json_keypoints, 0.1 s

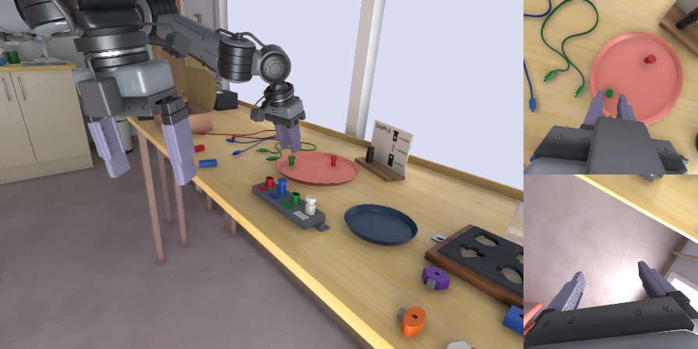R 386 39 164, 2 12 -99, 82 56 8, 94. L 175 439 64, -3 32 -95, 99 10 0, 28. Base. Camera 752 -43 312, -75 52 -41, 56 83 1
{"right": {"points": [383.2, 24.5, 282.9, 338.8, 6.6, 159.0, 432.4, 71.0, 168.6]}, "left": {"points": [178.7, 399.7, 177.7, 198.6, 441.0, 64.2, 151.3, 436.0, 64.1]}, "base": [0.0, 0.0, 0.000]}

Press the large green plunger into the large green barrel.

{"right": {"points": [383.2, 24.8, 282.9, 338.8, 6.9, 158.9, 432.4, 71.3, 168.6]}, "left": {"points": [178.3, 401.1, 176.4, 197.7, 442.6, 63.0, 150.5, 437.6, 63.0]}, "base": [-0.1, 0.1, 0.000]}
